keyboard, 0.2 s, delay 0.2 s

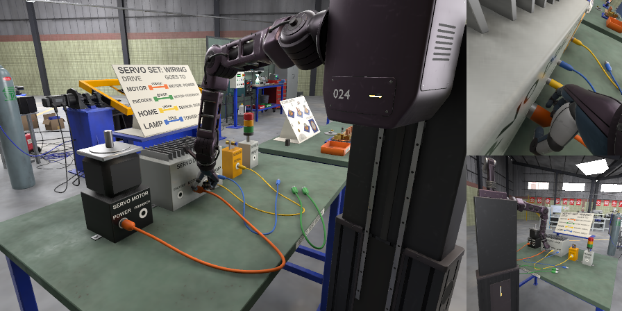R -127 427 961, -44 89 -13, 51 36 78, 24, tips 13 14 90, 14 65 91, 5 37 62, -8 34 54, -18 33 49. Base. Camera 471, 0 29 96, 100 1 0

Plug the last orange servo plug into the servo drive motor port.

> d4 r12 s3
